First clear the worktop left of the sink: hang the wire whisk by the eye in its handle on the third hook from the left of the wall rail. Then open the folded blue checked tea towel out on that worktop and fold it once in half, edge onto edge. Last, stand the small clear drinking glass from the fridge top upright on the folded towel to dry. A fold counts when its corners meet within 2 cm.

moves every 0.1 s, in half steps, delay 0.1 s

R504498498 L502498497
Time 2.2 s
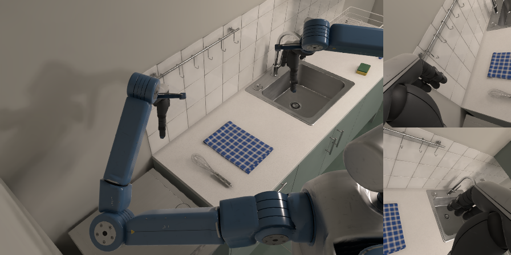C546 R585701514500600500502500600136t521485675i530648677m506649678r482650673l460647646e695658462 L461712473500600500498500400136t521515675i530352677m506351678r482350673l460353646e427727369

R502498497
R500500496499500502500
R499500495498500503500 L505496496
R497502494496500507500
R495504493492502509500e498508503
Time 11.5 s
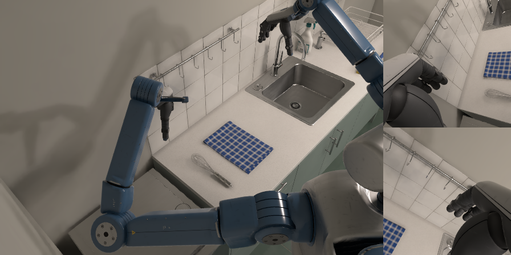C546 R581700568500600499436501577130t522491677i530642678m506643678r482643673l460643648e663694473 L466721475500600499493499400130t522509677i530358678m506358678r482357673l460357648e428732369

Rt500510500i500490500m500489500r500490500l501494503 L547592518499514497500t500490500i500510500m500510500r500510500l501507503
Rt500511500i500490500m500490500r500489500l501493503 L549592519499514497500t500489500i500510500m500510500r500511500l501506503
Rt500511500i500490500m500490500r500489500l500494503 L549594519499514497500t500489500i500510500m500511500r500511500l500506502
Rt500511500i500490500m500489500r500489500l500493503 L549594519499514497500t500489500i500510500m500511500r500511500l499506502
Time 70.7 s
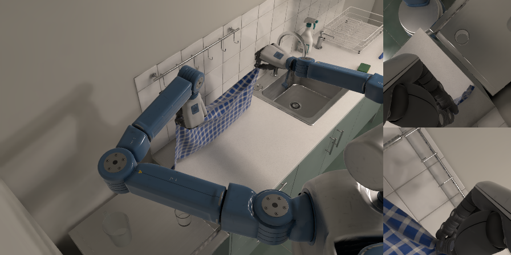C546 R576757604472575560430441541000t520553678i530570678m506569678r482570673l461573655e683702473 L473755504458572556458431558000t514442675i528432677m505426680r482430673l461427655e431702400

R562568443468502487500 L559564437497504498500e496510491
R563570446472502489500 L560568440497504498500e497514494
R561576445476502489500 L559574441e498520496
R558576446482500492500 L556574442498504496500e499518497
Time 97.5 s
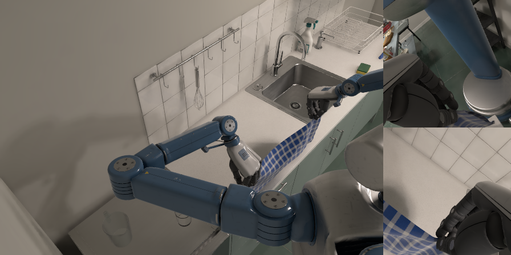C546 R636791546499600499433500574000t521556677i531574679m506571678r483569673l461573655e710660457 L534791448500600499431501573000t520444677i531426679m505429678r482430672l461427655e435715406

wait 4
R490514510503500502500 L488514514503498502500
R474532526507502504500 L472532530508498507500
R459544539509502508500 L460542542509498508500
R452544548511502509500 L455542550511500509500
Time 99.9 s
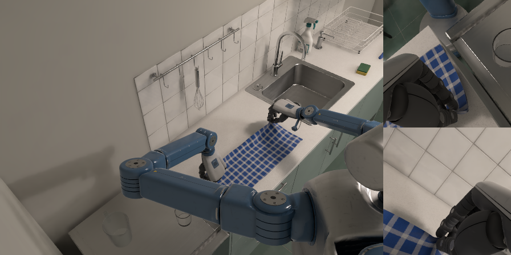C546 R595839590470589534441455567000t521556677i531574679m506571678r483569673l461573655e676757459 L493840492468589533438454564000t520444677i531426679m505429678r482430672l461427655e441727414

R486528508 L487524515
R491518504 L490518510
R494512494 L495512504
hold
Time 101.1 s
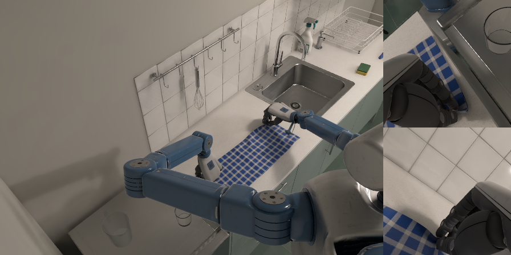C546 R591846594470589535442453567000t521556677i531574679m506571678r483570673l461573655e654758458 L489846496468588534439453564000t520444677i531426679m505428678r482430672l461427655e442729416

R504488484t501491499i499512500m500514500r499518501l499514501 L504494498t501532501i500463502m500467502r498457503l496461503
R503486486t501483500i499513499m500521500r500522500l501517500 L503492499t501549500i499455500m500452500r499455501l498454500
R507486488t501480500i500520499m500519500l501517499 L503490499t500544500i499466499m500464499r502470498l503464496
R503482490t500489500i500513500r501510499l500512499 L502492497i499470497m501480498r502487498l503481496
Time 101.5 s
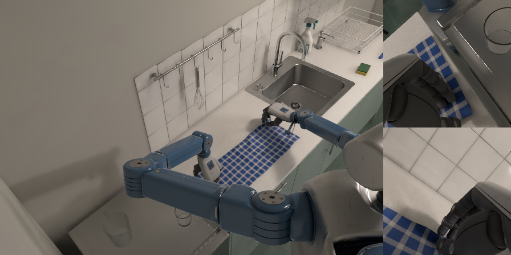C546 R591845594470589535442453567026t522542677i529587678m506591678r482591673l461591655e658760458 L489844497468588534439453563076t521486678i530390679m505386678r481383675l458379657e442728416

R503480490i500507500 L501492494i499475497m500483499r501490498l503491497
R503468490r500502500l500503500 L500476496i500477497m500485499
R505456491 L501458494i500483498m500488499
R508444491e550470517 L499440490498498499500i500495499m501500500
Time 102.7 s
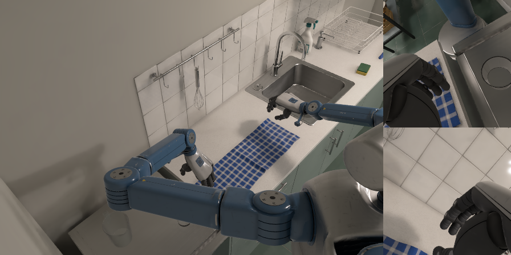C546 R600820584470588536443453567035t522538676i530594678m506595678r482596673l461598655e701730465 L480828477479596518419473552099t521494677i530374678m506373678r482373673l461371654e430717393

R540454458 L468502436489478482500
R539456460 L467504433488478484500
R536458461 L466502435488480484500
R531462465 L467500440489480482500
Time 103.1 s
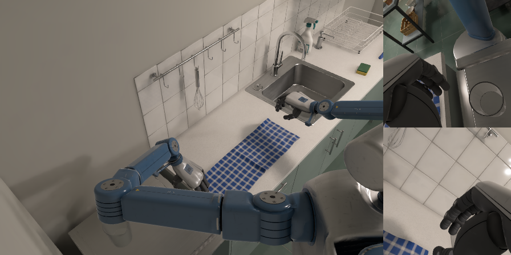C546 R609810574470588536443453567035t522538676i530594678m506595678r482596673l461598655e714717463 L472829461491599506408490538099t521494677i530374678m506373678r482373673l461371654e426713381

R525468473 L473502446490482485500
R518478480 L480502459493488489500
R511484488 L488500472495492493500
R507492495
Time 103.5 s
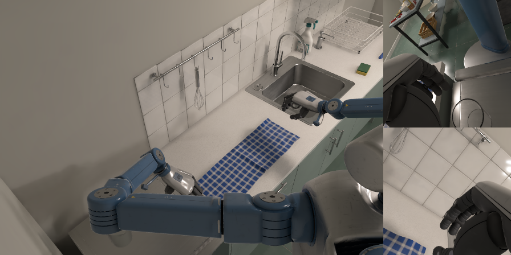C546 R613806569470588536442453567035t522538676i530594678m506595678r482596673l461598655e720711461 L468829452500600501404500529099t521494677i530374678m506373678r482373673l461371654e425710374

L500498496
R501496498
hold
hold
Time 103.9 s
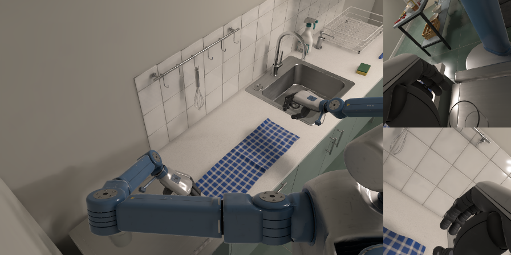C546 R614806569470588535442453567035t522538676i530594678m506595678r482596673l461598655e720711461 L467829451501600500404501528099t521494677i530374678m506373678r482373673l461371654e425710374

L502498497
L502498497
hold
L504496498
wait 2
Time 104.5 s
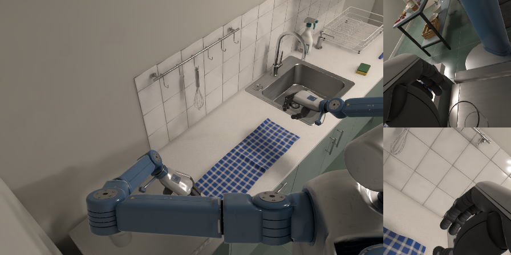C546 R614806569470588535442453567035t522538676i530594678m506595678r482596673l461598655e720711461 L467829451501600500404501528099t521494677i530374678m506373678r482373673l461371654e425710374

L499520497
L496542495499500502500
L498554496
L498554499
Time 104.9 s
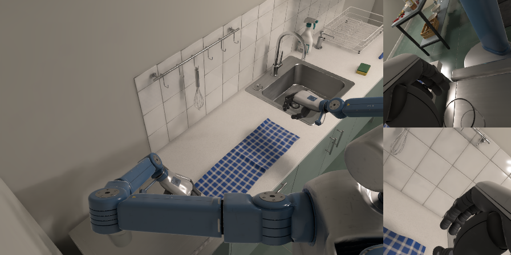C546 R614806569470588535442453567035t522538676i530594678m506595678r482596673l461598655e720711461 L466839451500600499404500528099t521494677i530374678m506373678r482373673l461371654e426713377

L501550498
L502544497
L504538498
L502532497e507516527
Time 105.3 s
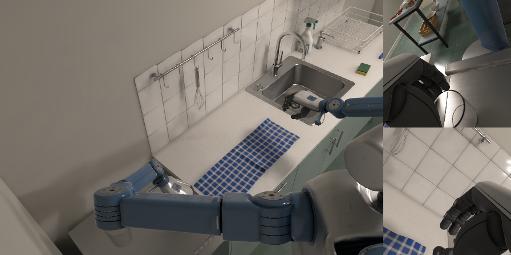C546 R614806569470588535442453567035t522538676i530594678m506595678r482596673l461598655e720711461 L466848451500600499404500528099t521494677i530374678m506373678r482373673l461371654e427718381

L502518497
hold
hold
hold
hold
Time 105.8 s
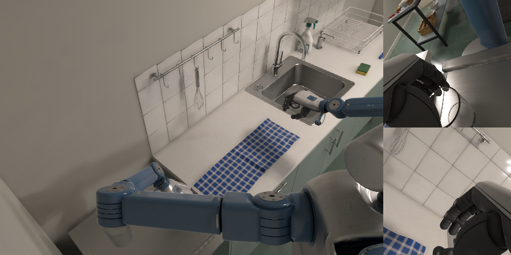C546 R614806569470588535442453567035t522538676i530594678m506595678r482596673l461598655e720711461 L466851451500600500404500528099t521494677i530374678m506373678r482373673l461371654e427719383

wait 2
L500498500
hold
L503496499
hold
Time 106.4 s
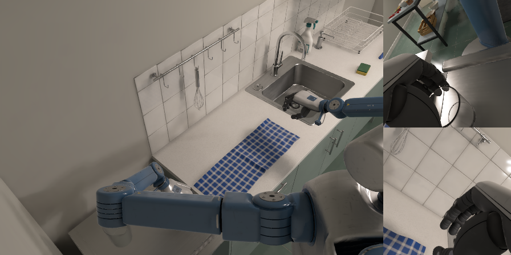C546 R614806569470588535442453567035t522538676i530594678m506595678r482596673l461598655e720711461 L466851451500600499404500528099t521494677i530374678m506373678r482373673l461371654e428719383

hold
Lt500498500i500504500m500503500r500503500l500503501
Lt500494500i500508500m500507500r500506500l500507501
Lt500491500i500510500m500510500r500509500l500509501
Lt500490500i500511500m500511500r500511500l500510500
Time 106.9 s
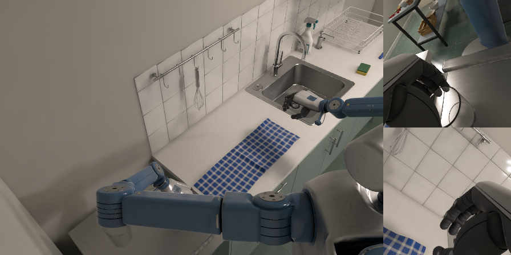C546 R614806569470588535442453567035t522538676i530594678m506595678r482596673l461598655e720711461 L466851451500600499404500528090t521490677i530380678m506378678r482378673l461376655e428719383

Lt500490500i501500500m500511500r500511500l500510500
Lt500490500i500498500m500511500r500511500l500510500
Lt500490500m500498500r500511500l500510500
Lt500500499i500503500m500501499r500502500l500501500
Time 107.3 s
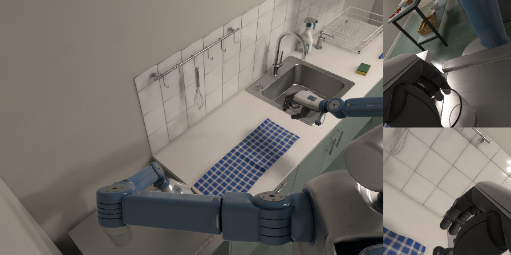C546 R614806569470588535442453567035t522538676i530594678m506595678r482596673l461598655e720711461 L466851451500600499404500528074t521480677i530382678m506388679r482391673l461389655e428719383

Lt500495499i500507500m500503499
Lt500492499i500509500m500508499
Lt501488499i500507500
Lt501485498i500508499m500509498
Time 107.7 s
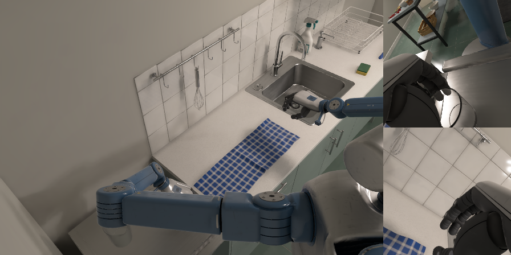C546 R614806569470588535442453567035t522538676i530594678m506595678r482596673l461598655e720711461 L466851451500600499404500528070t522479677i530388678m506388678r482392673l461389655e428719383

Li500508499r500503500l500503500
Lt500485498
hold
L502482497m500508499
L502460497
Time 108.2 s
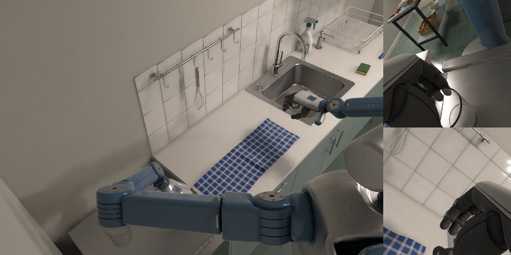C546 R614806569470589535442453567035t522538676i530594678m506595678r482596673l461598655e720711461 L466849451500600499404500528069t522479676i530388678m505388678r482395673l461392655e427718382

L501436498
L501418498
L506410501
L516414509500498500500
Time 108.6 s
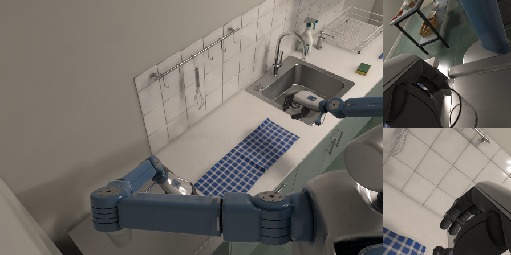C546 R614805569470588535442453567035t522538676i530594678m506595678r482596673l461598655e720711461 L467832451500600500404500528069t522479676i530388678m505388678r482395673l461392655e425712376

L535432524500496500500
L555456541498492499500
L572478552498492499500
L576492557500492500500
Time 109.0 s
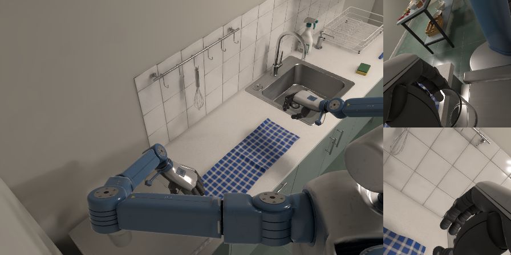C546 R614805569470588535442453567035t522538676i530594678m506595678r482596673l461598655e720711461 L477824459500600499403500524069t522479676i530388678m505388678r482395673l461392655e426712379

L576496557502492501500
L575496554503490499500e517520563
L576494552503490499500e519518564
L575492554503492499500
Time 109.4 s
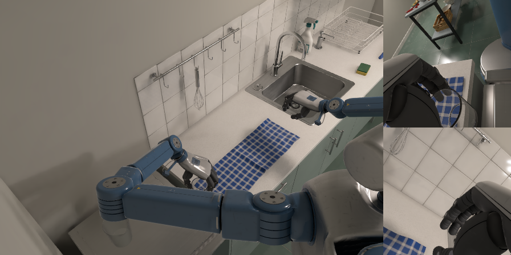C546 R614806569470588535442453567035t522538676i530594678m506595678r482596673l461598655e720711461 L493824472499600499401499517069t522479676i530388678m505388678r482395673l461392655e429716391

L575494554503492499500
L574496556503490499500
L574496556503490499500
L577494555503492499500
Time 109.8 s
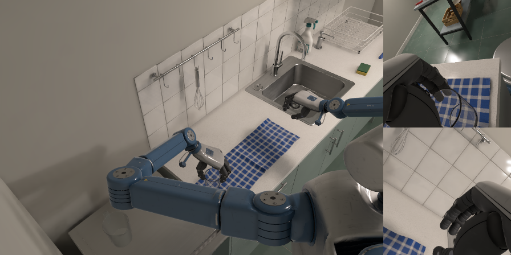C546 R614806569470589535442453567035t522538676i530594678m506595678r482596673l461598655e720711461 L511824486499600499400500509069t522479676i530388678m505388678r482395673l461392655e434721403

L578494553503492499500
L575496554503492499500t499485498m501509498
L566506547503492499500e536518557
L551522536503494499500e534518549
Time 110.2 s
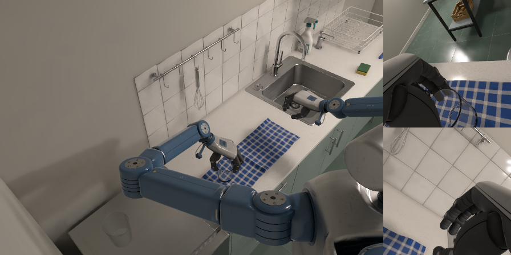C546 R614806569470589535442453567035t522538676i530594678m506595678r482596673l461598655e720710461 L526826498500600499400500503069t521479676i530388678m506388678r482395673l461392655e442726416

L530532520503496499500
L513536505
L503526499
hold
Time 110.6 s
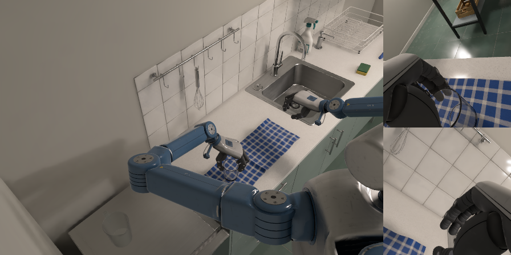C546 R614806569470589535442453567035t522538676i530594678m506595678r482596673l461598655e720710461 L528833500500600499400500502069t521479676i530388678m506388678r482395673l461392655e445730420

L501498498
L502496497
hold
hold
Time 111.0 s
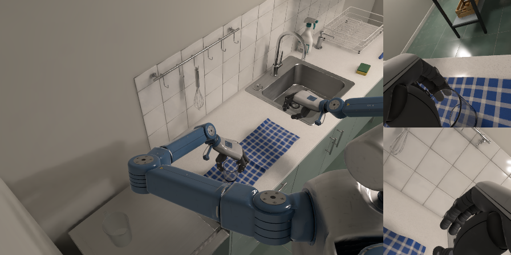C546 R614806569470588535442453567035t522538676i530594678m506595678r482596673l461598655e720710461 L528833500500600500400500502069t521479676i530388678m506388678r482395673l461392655e445730420

hold
L501500498
L502504497
L504504498
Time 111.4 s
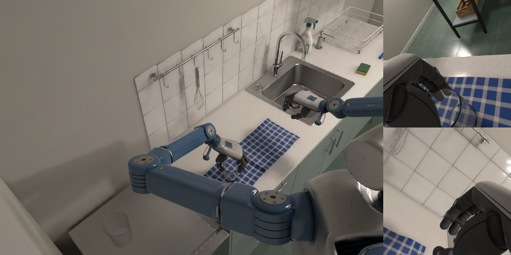C546 R614806569470588535442453567035t522538676i530594678m506595678r482596673l461598655e720710461 L528834500500600500400500502069t521479676i530388678m506388678r482395673l461392655e445730420

L504504498
L501504498
L502504497
L504504498
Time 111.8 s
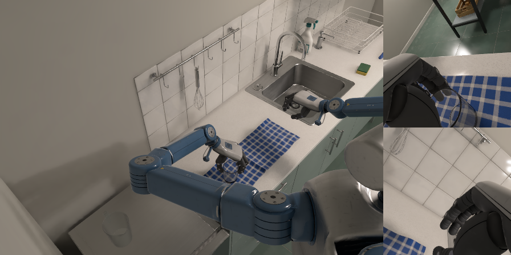C546 R614806569470588535442453567035t522538676i530594678m506595678r482596673l461598655e720710461 L528836500500600500400500502069t521479676i530389678m506389678r482395673l461392655e446731420

L502496497
hold
hold
hold
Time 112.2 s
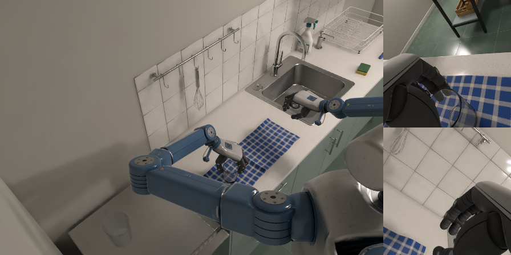C546 R614806569470589535442453567035t522538676i530594678m506595678r482596673l461598655e720710461 L528836500500600500400500502069t521479676i530389678m506389678r482395673l461392655e446731420

Lt501484499
hold
Lt501490499i499504500m500505499
Lt500498500i500501500m500501500
Lt500500499i500499500m500499500
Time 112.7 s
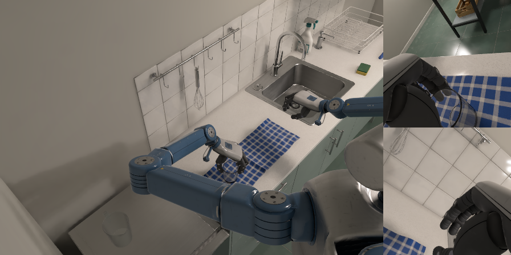C546 R614806569470588535442453567035t522538676i530594678m506595678r482596673l461598655e720710461 L528836500500600500400500502070t521480677i530388678m506388678r482395673l461392655e446731420

Lt500501500r500499500l500499500
Li500499500m500499500r500498500l500498500
Lt500501500i500499500m500499500
Lt499503500i500496500m500496500r500496500l500496500
Lt500507500i500493500m500493500r500490500l501492500
Lt500509500i500490500m500491500r500484500l500485500
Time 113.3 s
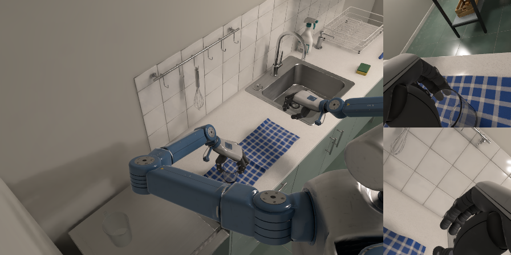C546 R614806569470588535442453567035t522538676i530594678m506595678r482596673l461598655e720710461 L528836500500600500400500502077t521483677i530385678m506385678r482391673l461388656e446731420

Lt500510500i500489500m500490500r500483500l501488500
Lt500507500m500492500
Ll500495498
hold
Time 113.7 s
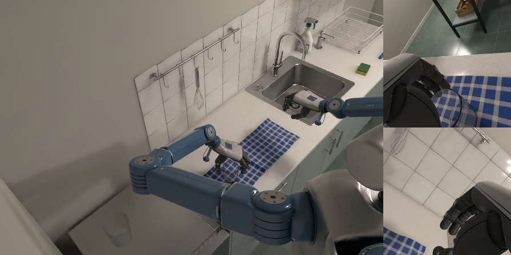C546 R614806569470588535442453567035t522538676i530594678m506595678r482596673l461598655e720710461 L528836500500600500400500502099t521494677i530373678m506373678r482373673l461374655e446731420

hold
hold
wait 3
L504490498
L504470498
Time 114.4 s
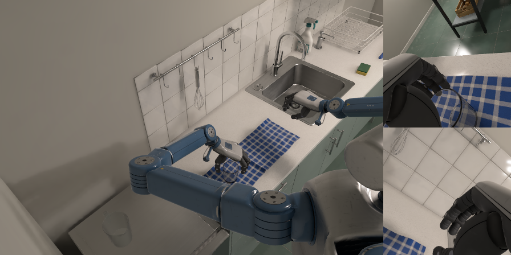C546 R614806569470588535442453567035t522538676i530594678m506595678r482596673l461598655e720710461 L528835500500600500400500502100t521494677i530373678m506373678r482373673l462375655e446731420

L501448498
L501436498
L500432491
L502428480e487470490
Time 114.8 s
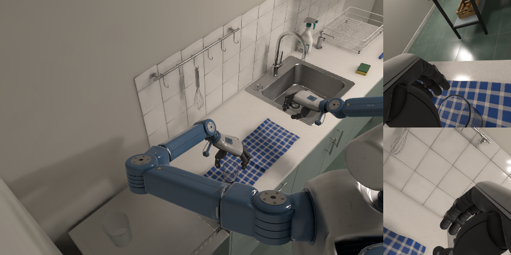C546 R614806569470588535442453567035t522538676i530594678m506595678r482596673l461598655e720710461 L528823500500600500400500502100t521494677i530373678m506373678r482373673l462375655e443726418

L500426463
L500428440
L498434423
L499438417
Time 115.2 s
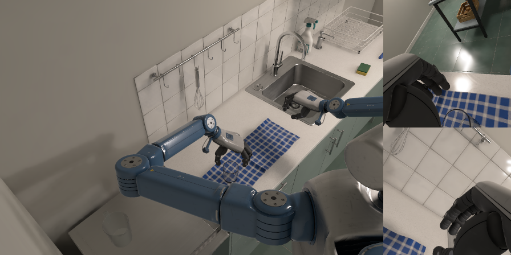C546 R614806569470589535442453567035t522538676i530594678m506595678r482596673l461598655e720710461 L528808488500600501400500502100t521494677i530373678m506373678r482373673l462375655e436718408

L500446424
L502458444
L502472464
L503488483
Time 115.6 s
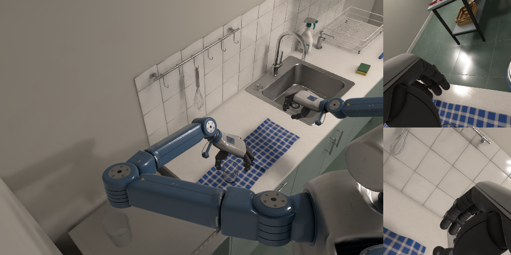C546 R614805569470588535442453567035t522538676i530594678m506595678r482596673l461598655e720711461 L528798475500600501400500502100t521494677i530373678m506373678r482373673l462375655e431714398

hold
hold
L502498497
hold
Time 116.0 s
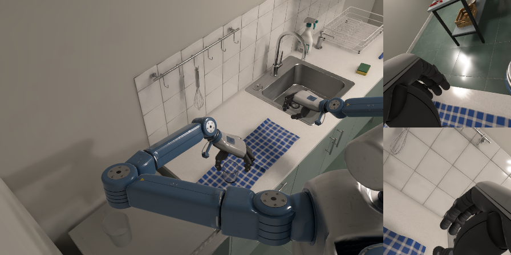C546 R614806569470589535442453567035t522538676i530594678m506595678r482596673l461598655e719711461 L528798475500600500400500502100t521494677i530373678m506373678r482373673l462375655e431714398

hold
L502496497
L502498497
L502498497
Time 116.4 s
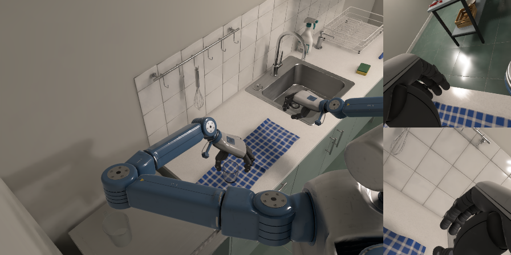C546 R614806569470588535442453567035t522538676i530594678m506595678r482596673l461598655e720711461 L528798475500600500400500502100t521494677i530373678m506373678r482373673l462375655e431714398

hold
hold
hold
hold
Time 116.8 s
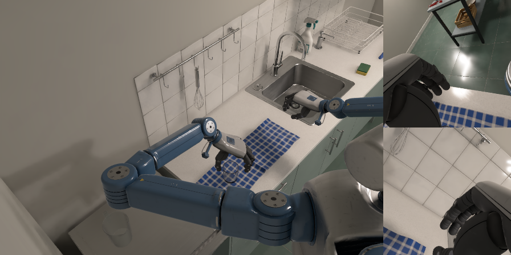C546 R614806569470588535442453567035t522538676i530594678m506595678r482596673l461598655e720711461 L528798475500600500400500502100t521494677i530373678m506373678r482373673l462375655e431714397

hold
hold
hold
hold
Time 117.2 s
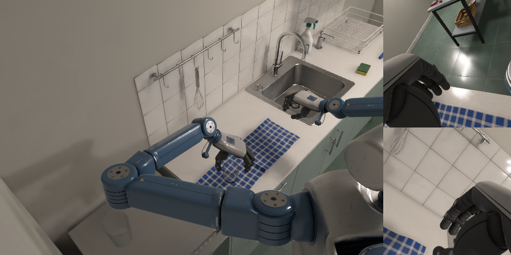C546 R614806569470588535442453567035t522538676i530594678m506595678r482596673l461598655e720711461 L528798475500600500400500502100t521494677i530373678m506373678r482373673l462375655e431714397

done
